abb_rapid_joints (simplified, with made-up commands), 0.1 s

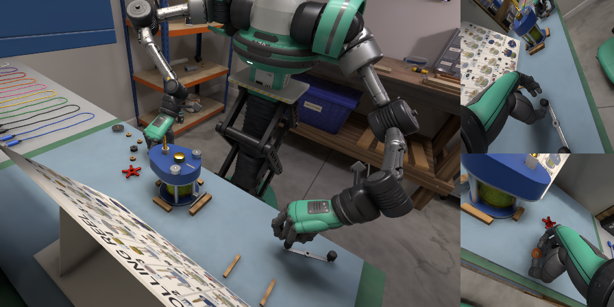R joints 76 51 -111 116 20 -56 97, 440 -121 20, 1 11 -99, 100 -1 0, 12, tips 17 27 106, 18 65 108, 7 43 69, -10 41 61, -21 40 55. L joints 26 50 -15 80 87 -79 -72, 485 350 70, 3 -1 -100, -33 94 -2, 32, tips 15 -23 124, 24 -70 125, 6 -70 125, -10 -40 66, -21 -39 60. Torso joints 292. Base. Camera 857 358 525, -70 -38 -60, -56 82 12
T_ROB_R: MoveAbsJ [76.5,50.9,-110.5,115.9,20.4,-55.7,97.4], v10, fine, tool0;
T_ROB_R: g_MoveTo 12.4;
T_ROB_R: Set_thumb [17.0,26.8,106.3];
T_ROB_R: Set_index [17.9,65.1,108.0];
T_ROB_R: Set_middle [6.6,43.3,69.3];
T_ROB_R: Set_ring [-9.7,41.3,61.4];
T_ROB_R: Set_little [-21.0,39.6,55.5];
T_ROB_L: MoveAbsJ [25.7,50.2,-15.2,79.7,87.2,-78.5,-72.2], v10, fine, tool0;
T_ROB_L: g_MoveTo 32.1;
T_ROB_L: Set_thumb [14.9,-23.3,123.8];
T_ROB_L: Set_index [23.9,-70.3,125.0];
T_ROB_L: Set_middle [5.9,-70.4,124.9];
T_ROB_L: Set_ring [-9.7,-39.8,65.8];
T_ROB_L: Set_little [-21.4,-38.8,59.8];
Set_torso [292.2];
Set_base [0.0,0.0,0.0];

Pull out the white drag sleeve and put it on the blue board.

T_ROB_R: MoveAbsJ [77.3,51.5,-110.1,117.0,21.5,-56.4,96.6], v50, fine, tool0;
T_ROB_R: g_MoveTo 18.7;
T_ROB_R: Set_thumb [17.0,22.8,106.3];
T_ROB_R: Set_index [16.9,70.1,108.0];
T_ROB_R: Set_middle [6.6,43.2,72.3];
T_ROB_R: Set_ring [-9.7,41.3,63.4];
T_ROB_R: Set_little [-21.0,39.6,57.5];
T_ROB_L: g_MoveTo 31.9;
T_ROB_L: Set_thumb [15.0,-23.2,123.8];
T_ROB_L: Set_index [23.9,-69.5,125.0];
T_ROB_L: Set_middle [5.9,-71.2,124.9];
T_ROB_L: Set_ring [-9.8,-39.9,65.1];
T_ROB_L: Set_little [-21.6,-38.8,59.6];
Set_base [0.0,0.1,0.0];
